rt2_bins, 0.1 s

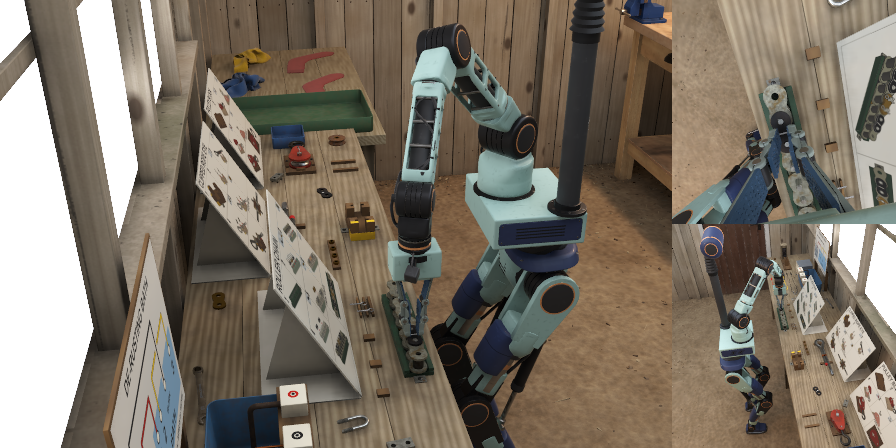R 337 422 80, 0 0 -100, 100 2 0, 13. Base. Camera 598 1734 1007, -8 -88 -46, -99 10 -3

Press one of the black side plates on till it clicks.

0 128 128 126 128 128 128 230 128 128 128
